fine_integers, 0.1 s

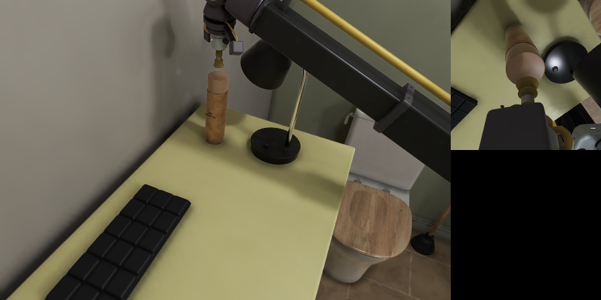R 775 678 1364, 18 -9 -98, 32 -94 15, 40. Camera 43 913 1737, 72 -27 -63, -29 -95 7
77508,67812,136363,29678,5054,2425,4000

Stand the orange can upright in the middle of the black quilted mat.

77799,67696,134445,29678,5047,2423,0
